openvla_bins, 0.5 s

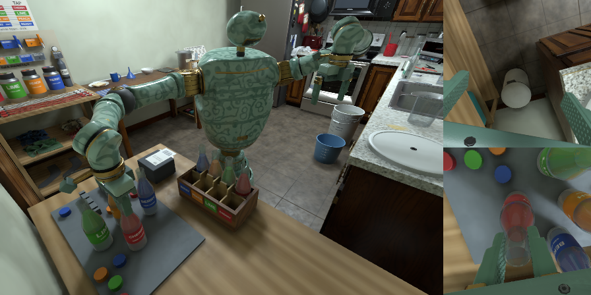R -262 162 556, 0 83 55, -78 -34 52, 26. L 386 -176 749, 0 84 55, 94 -18 28, 110. Base. Camera 615, 0 -83 -55

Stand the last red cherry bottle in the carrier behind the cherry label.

171 81 114 128 128 128 1 128 128 128 128 128 128 255 128 128 128
